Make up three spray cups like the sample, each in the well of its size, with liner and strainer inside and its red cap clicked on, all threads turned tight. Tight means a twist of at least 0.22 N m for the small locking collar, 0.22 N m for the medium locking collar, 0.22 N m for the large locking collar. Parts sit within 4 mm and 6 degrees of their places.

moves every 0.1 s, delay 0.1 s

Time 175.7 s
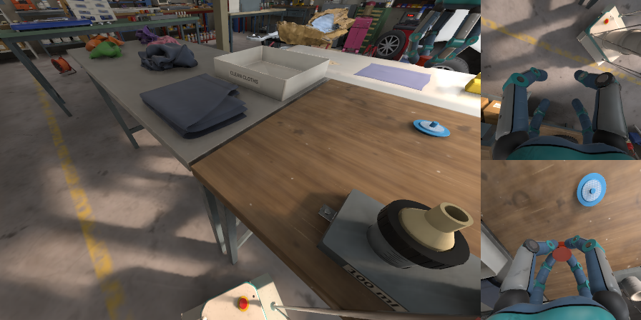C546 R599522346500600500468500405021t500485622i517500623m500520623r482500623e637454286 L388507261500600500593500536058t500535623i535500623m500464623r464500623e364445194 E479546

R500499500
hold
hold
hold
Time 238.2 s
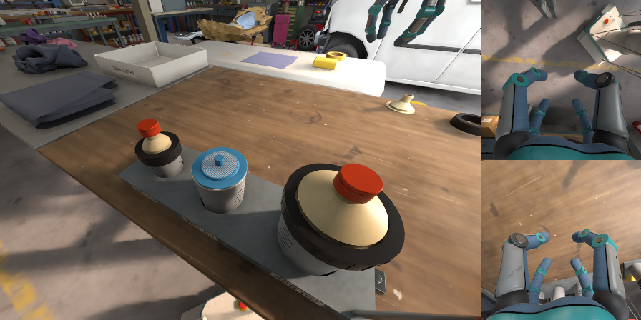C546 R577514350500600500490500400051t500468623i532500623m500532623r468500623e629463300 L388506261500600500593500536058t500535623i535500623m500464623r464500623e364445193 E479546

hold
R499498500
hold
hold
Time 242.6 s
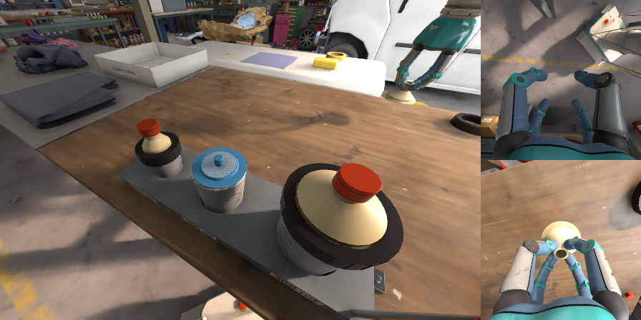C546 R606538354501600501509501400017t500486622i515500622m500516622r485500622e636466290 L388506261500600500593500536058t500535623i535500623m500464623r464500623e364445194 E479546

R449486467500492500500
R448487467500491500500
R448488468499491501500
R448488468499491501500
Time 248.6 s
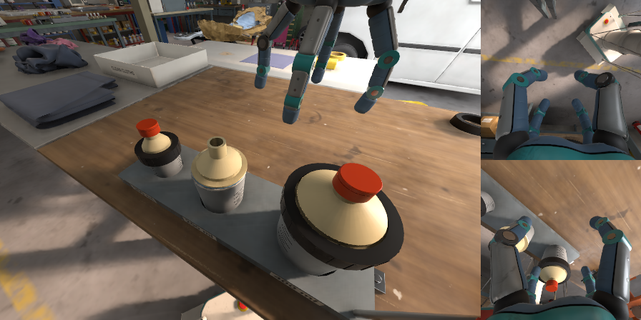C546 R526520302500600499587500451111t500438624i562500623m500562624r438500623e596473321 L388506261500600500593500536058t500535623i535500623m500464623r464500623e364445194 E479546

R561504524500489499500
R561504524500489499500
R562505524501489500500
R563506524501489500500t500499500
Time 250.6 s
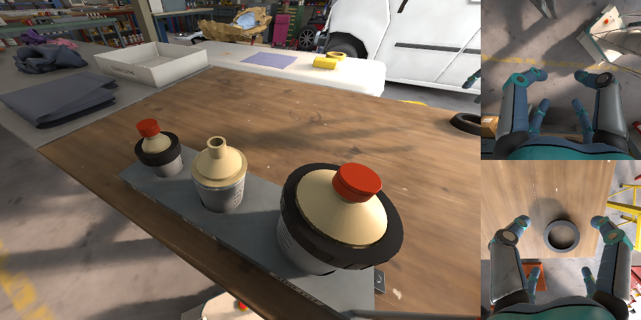C546 R655541342500600499596500527113t500436623i563500623m500563623r437500623e640452280 L388506261500600500593500536058t500535623i535500623m500464623r464500623e364445194 E479546

R506509500500495500500e498506506
R501504500
hold
hold
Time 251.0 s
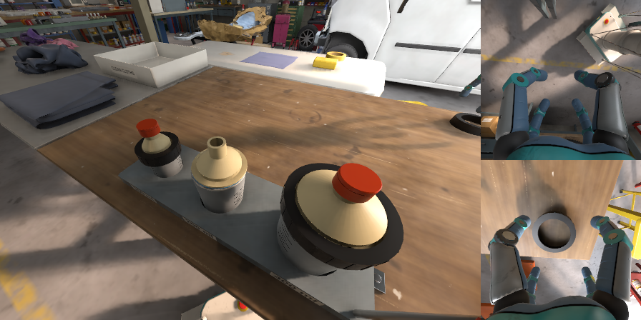C546 R659546342500600499594501535113t500436623i563500623m500563623r437500623e640457282 L388506261500600500593500536058t500535623i535500623m500464623r464500623e364445194 E479546

hold
R494512496t500502500i498500500m500498500r502500500
R490525492t500510500i489500500m500489500r511500500
R492527493t500512500i487500500m500487500r512500500
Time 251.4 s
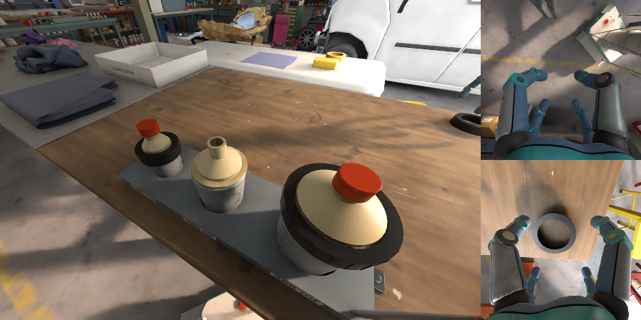C546 R658548342500600499594500535112t500437623i562500623m500562623r438500623e640457283 L388506261500600500593500536058t500535623i535500623m500464623r464500623e364445194 E479546

R497520497i487500500m500488500r512500500
R499511499t500506499i488500500m500488500r512500500
R500504499t500504499i488500500m500488500r512500500
Rt500505500i489500500m500489500r511500500
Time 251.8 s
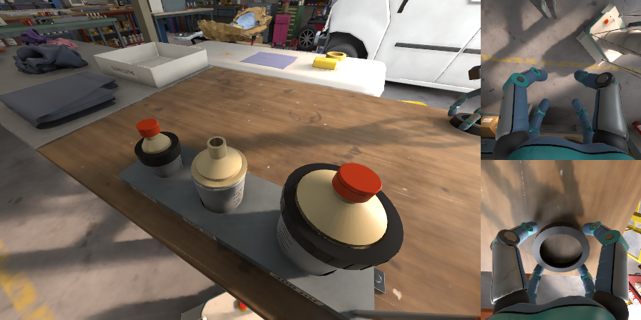C546 R656558340500600499594500535086t500449623i548500623m500548623r451500623e640461284 L388506261500600500593500536058t500535623i535500623m500464623r464500623e364445194 E479546

Rt500507500i501500500m500501500r499500500
Rt500509500i501500500
Rt500510499i479500496m500479496r521500496
R500499500t500523495i458500486m500457485r542500486
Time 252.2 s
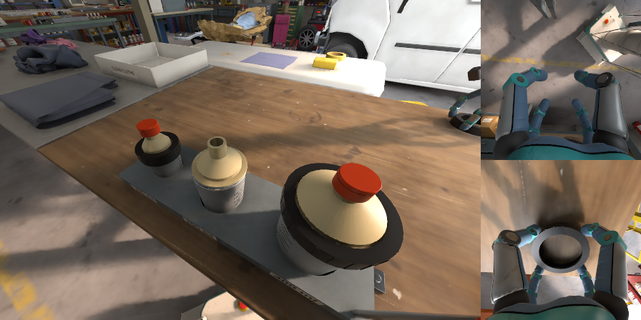C546 R656558340500600499594500535080t500454623i547500623m500547623r452500623e640462284 L388506261500600500593500536058t500535623i535500623m500464623r464500623e364445194 E479546

R499495500t500534489i447500474m500445472r554500474
R497489499500499500500m500447473r552501475
R489484499501493500500i449501475r552501475
R478481498501488500500i449501475r552501475
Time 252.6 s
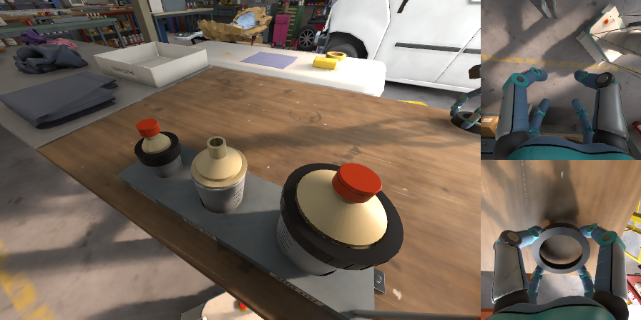C546 R655556340500600499594500535076t500456623i544500623m500545623r455500623e640460283 L388506261500600500593500536058t500535623i535500623m500464623r464500623e364445194 E479546

R464481496500485500500i449501475r552501475
R453481496500485500500i449501475r552501475
R444482495500485500500i449501475r552501475
R438483494500484500500i449502475r552502475
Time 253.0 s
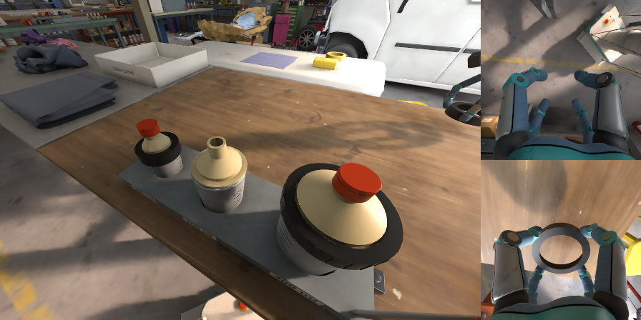C546 R641549339500600500585500553076t500456623i544500623m500545623r455500623e640452280 L388506261500600500593500536058t500535623i535500623m500464623r464500623e364445194 E479546

R436484494500485500500i449502475r552502475
R436485494500485500500i449502475r552502475
R435486494499484500500i449502475r552502475
R435487494499485501500i449502475r552502475
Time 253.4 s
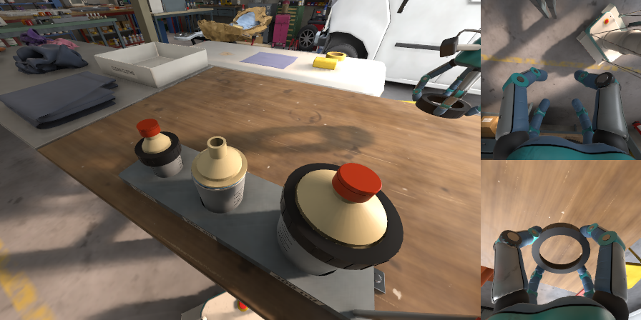C546 R614542337500600500570499571076t500456623i544500623m500545623r455500623e639450281 L388506261500600500593500536058t500535623i535500623m500464623r464500623e364445194 E479546

R435488494500485501500i449502475r552502475
R435488494500485500500i449503475r552503475
R434488494500485500500i449503475r552503475e484520530
R435488494500485501500i449503475r552503475
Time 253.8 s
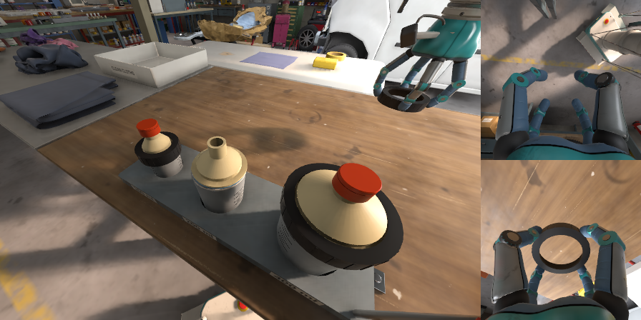C546 R586537335500600500552500585076t500456623i544500623m500545623r455500623e636457289 L388506261500600500593500536058t500535623i535500623m500464623r464500623e364445194 E479546

R435488494500484501500i449503475r552503475
R435488493500484500500i449503475r552503475
R436488493500485500500i449503475r552503475
R437488494500485501500i449504475r552504475
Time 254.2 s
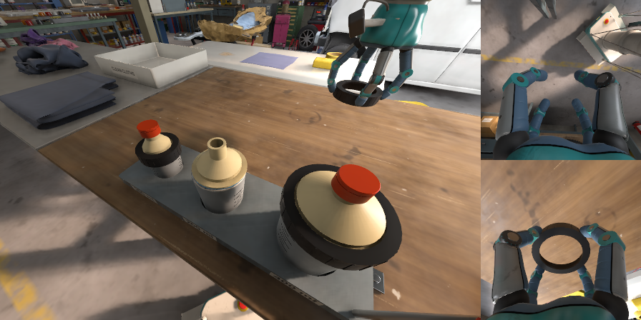C546 R558533332500600501531500595076t500456623i544500623m500545623r455500623e624467304 L388507261500600500593500536058t500535623i535500623m500464623r464500623e364445194 E479546

R443489495500485501500i449504475r552504475
R453491495500486500500i449504475r552504475
R465493496500488500500i449504474m500447473r552504474
R476495497500491500500t500532489i449504474r552504474e479500510
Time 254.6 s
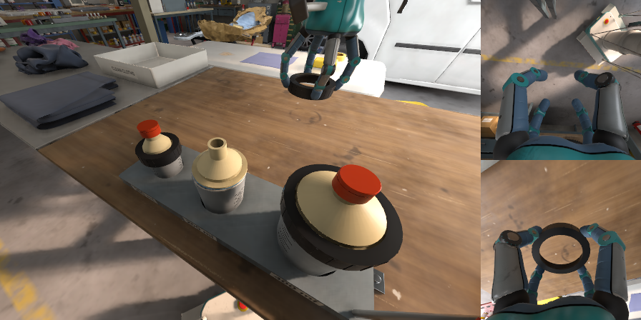C546 R534529330500600500510500600076t500456623i544500623m500545623r455500623e606473317 L388507261500600500593500536058t500535623i535500623m500464623r464500623e364445194 E479546

R488497498i449504475r552504475
Ri449504475r552504475
Ri449504475r552504475
Ri449504475r552504475
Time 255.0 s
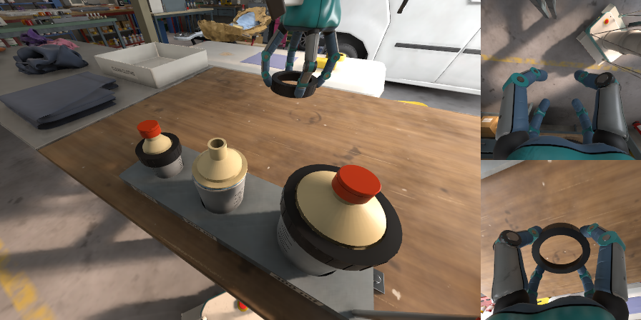C546 R527528330500600500502500600075t500456623i544500623m500545623r455500623e599473320 L388507261500600500593500536058t500535623i535500623m500464623r464500623e364445194 E479546

Ri449504475r552504475
Rt500532490i449504475r552504475
Ri449504475r552504475 B497500496
Ri449505475r552505475 B489500484
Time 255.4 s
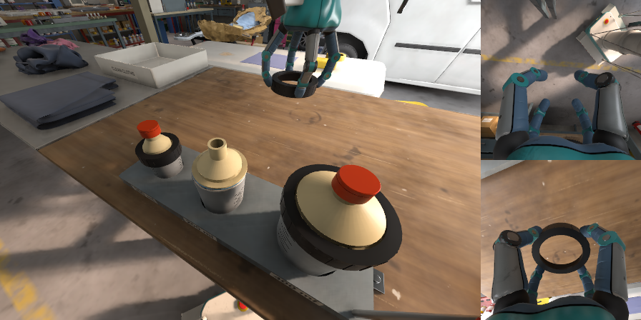C546 R527528330500600500502500600075t500456623i544500623m500545623r455500623e600473320 L388507261500600500593500536058t500535623i535500623m500464623r464500623e364445194 E479546

Ri449505475r552505475 B478501466
R503497496i449505475r552505475 L502497497 B467501450
Rt500531490i449505475r552505475 B459500439
Ri449505475r552505475 L501498499 B455499429
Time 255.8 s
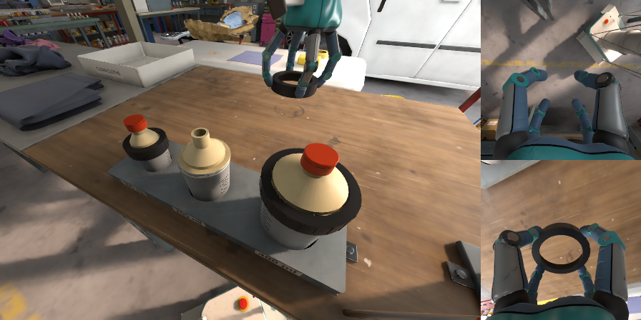C546 R528528330500600500502500600075t500456623i544500623m500545623r455500623e600473319 L388507261500600500593500536058t500535623i535500623m500464623r464500623e364445193 E479546

R500499500i449505475r552505475 B453498421
Ri449505474r552505474 B456498419
Ri449505474r552505474 L500499500 B463496423
Ri449505474r552505474 B472495431
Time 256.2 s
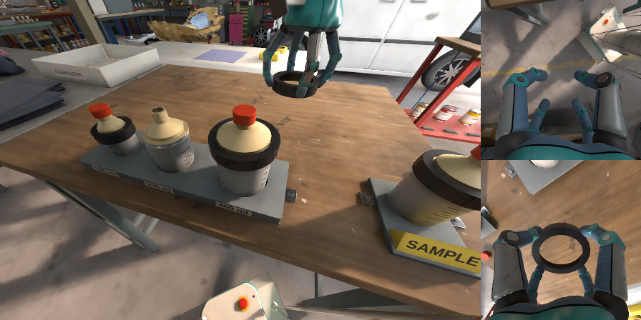C546 R528528330500600500502500600075t500456623i544500623m500545623r455500623e600473320 L388507262500600500593500536058t500535623i535500623m500464623r464500623e364445195 E479546

Ri449505474r552505474 B482495445
Ri449505475r552505475 L500500501
R499499501i449505475r552505475 L499500499
R498499501i449506475r552506475
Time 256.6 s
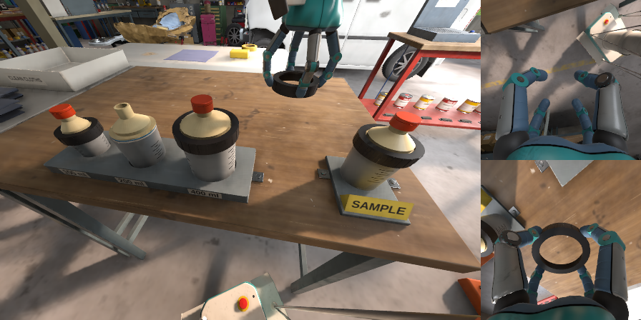C546 R528528330500600500502500600075t500456623i544500623m500545623r455500623e600473320 L388507262500600500593500536058t500535623i535500623m500464623r464500623e364445195 E479546

R498498499500499500500i449506475r552506475 L499499498
Rt500530491i449506475r552506475
Ri449506475r552506475
Ri449506475m500446473r552506475 L500499500
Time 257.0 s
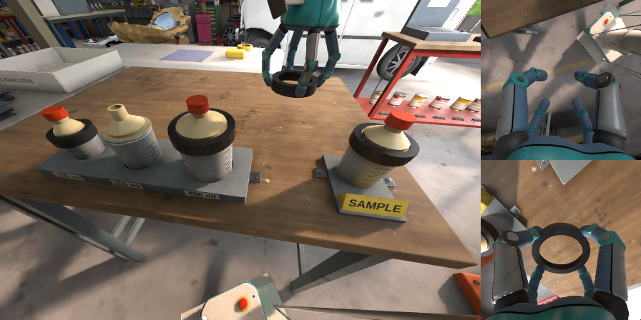C546 R527527330500600500501500600075t500456623i544500623m500545623r455500623e599473320 L388507261500600500593500536058t500535623i535500623m500464623r464500623e364445194 E479546

Ri449506475r552506475
Ri449506474m500447473r552506474
R501499499i449506474m500448474r552506474
R499495499500499500500i449506475r552506475 B500500500
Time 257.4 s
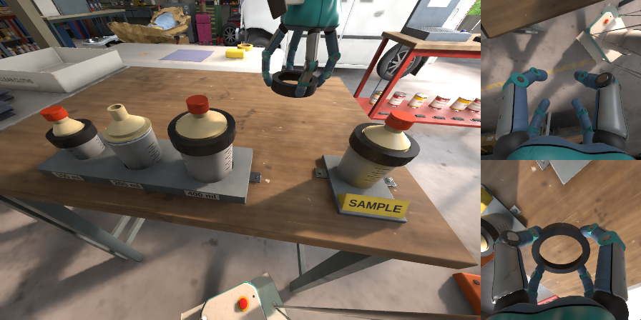C546 R527528330500600500501500600075t500456623i544500623m500545623r455500623e600473320 L388507261500600500593500536058t500535623i535500623m500464623r464500623e364445194 E479546

R497488499500497500500i449506474m500447473r552506474
R489481497500494500500i449506474r552506474
R478476492500491500500i449506474r552506474
R465476487500490500500i449506474r552506474
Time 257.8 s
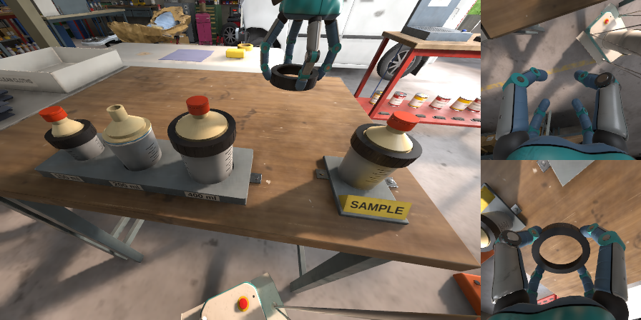C546 R526525329500600500498500600075t500456623i544500623m500545623r455500623e598471320 L388507261500600500593500536058t500535623i535500623m500464623r464500623e364445193 E479546

R452480485500489500500t500529491i449507474r552507474
R444485484500489500500i449507474r552507474
R440489482500489500500i449507474r552507474
R440493481500489500500i449507474r552507474
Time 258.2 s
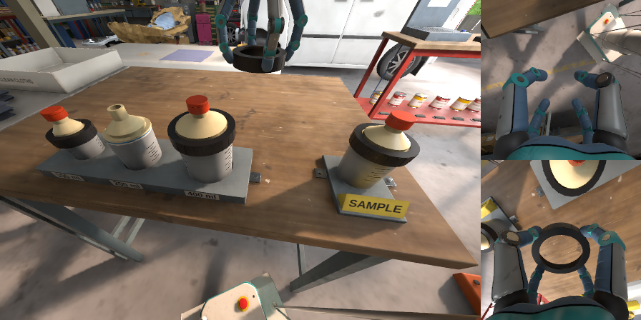C546 R506515324500600500481500598076t500456623i544500623m500545623r455500623e579469325 L388507261500600500593500536058t500535623i535500623m500464623r464500623e364445193 E479546

R439496481500489500500i449507475r552507475
R440499482500489500500i449507475r552507475
R441501482500489501500i449507475r552507475
R441506482500489501500i449507475r552507475
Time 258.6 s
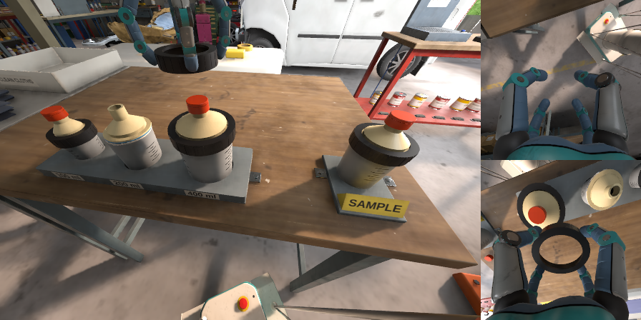C546 R484514317501600500467500594076t500456623i544500623m500545623r455500623e552468324 L388507261500600500593500536058t500535623i535500623m500464623r464500623e364445194 E479546

R442513482501489501500t500529492i449507475r552507475
R453522485501489501500i449507474r552507474
R473531491500489501500i449507474r552507474
R490532497500489501500i449507474r552507474
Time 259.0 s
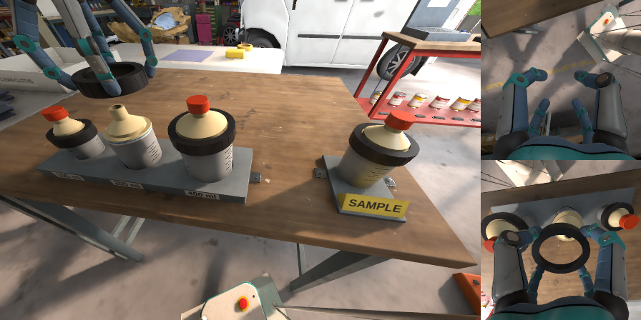C546 R457520309500600500450500587076t500456623i544500623m500545623r455500623e529469315 L388507261500600500593500536058t500535623i535500623m500464623r464500623e364445194 E479546

R498525499500489500500i449507474r552507474
R500516499500491500500i449507474r552507474
R500508499t500528492i449508474r552508474
R501503500i449508474r552508474
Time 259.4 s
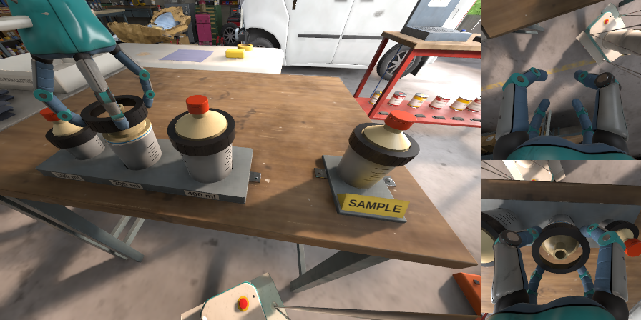C546 R454531308501600500438501579076t500456623i544500623m500545623r455500623e526474312 L388507261500600500593500536058t500535623i535500623m500464623r464500623e364445193 E479546

Ri449508474r552508474
Ri449508474r552508474
Ri449508474r552508474
Ri449508474r552508474
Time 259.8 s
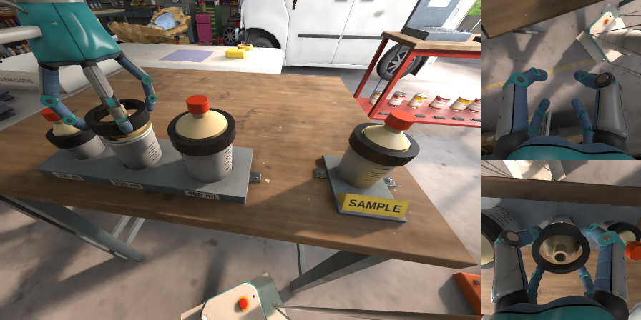C546 R454532309500600500437500577076t500456623i544500623m500545623r455500623e526475312 L388507261500600500593500536058t500535623i535500623m500464623r464500623e364445194 E479546

R501499499i449508474r552508474
R501501499i449508474r552508474
R501503500i449508474r552508474
R501503500i449508474r552508474
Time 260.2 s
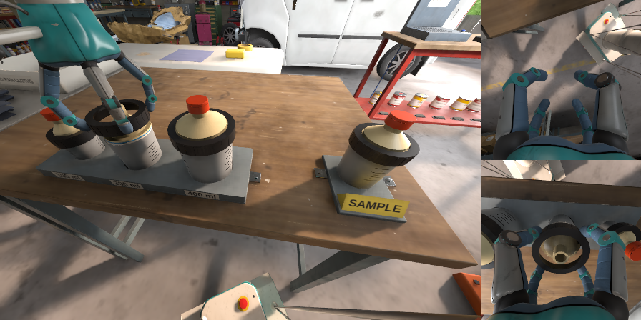C546 R454533309500600500437500577076t500456623i544500623m500545623r455500623e526475312 L388507261500600500593500536058t500535623i535500623m500464623r464500623e364445194 E479546

R500503500i449508474r552508474
R500503499i449508474r552508474
R500503499t500527492i449508474r552508474
R500503499i449509474r552508474
